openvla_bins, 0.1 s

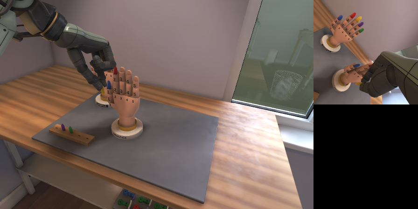R -158 -63 536, 30 88 38, 52 -48 71, 0, tips 19 45 149, 22 63 151, 8 52 85, -13 50 75. Base. Camera 1206, 6 -85 -52

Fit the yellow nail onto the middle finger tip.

137 114 124 127 129 128 0 128 128 128 128 128 128 128 128 128 128 128 128 128 128 128
